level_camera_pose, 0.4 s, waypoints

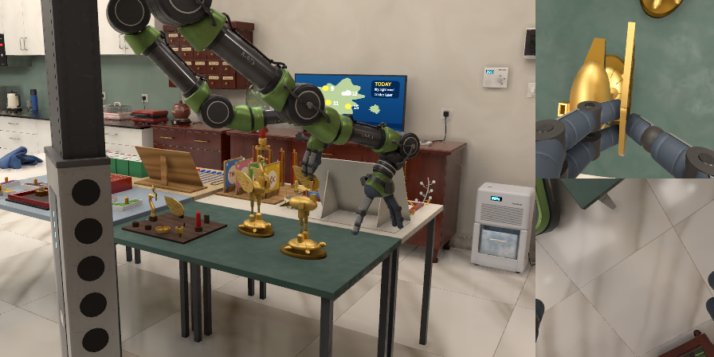R 307 439 1424, 0 100 0, 88 0 47, 126, tips 0 -75 146, 12 74 147, -12 74 147. L 152 377 1851, -21 98 6, 52 6 85, 0, tips 0 7 145, 12 -8 146, -12 -8 147. Base. Camera 1377, 0 21 98, 100 -1 0
R577610606500600500588500547126t500500500i500500500m500500500 L538594713479598506552506585000t500500500i500500500m500500500 B500500500

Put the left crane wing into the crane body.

L539599710478598504553509584000t500482490i500516492m500517492
